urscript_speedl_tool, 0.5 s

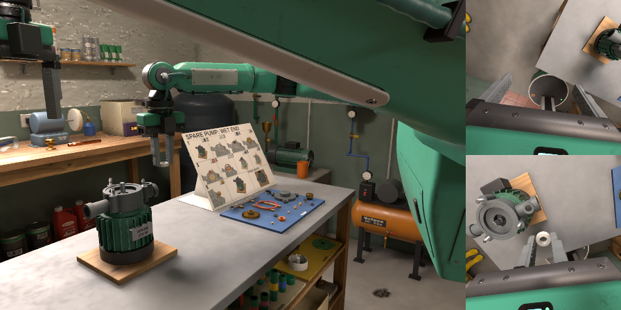R -179 192 827, 0 100 -1, 76 1 65, 26. L -293 40 452, 0 100 0, 34 0 94, 110. Base. Camera 1265, 0 21 98, 100 1 0

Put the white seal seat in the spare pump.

speedl(in_tool([0.041, -0.165, 0.015, 0.00, 0.00, 0.00]), a=5) # right
rq_move(206) # right
speedl(in_tool([0.000, -0.002, 0.000, 0.00, 0.00, 0.00]), a=5) # left
rq_move(0) # left
set_base([0.000, 0.000, 0.000])
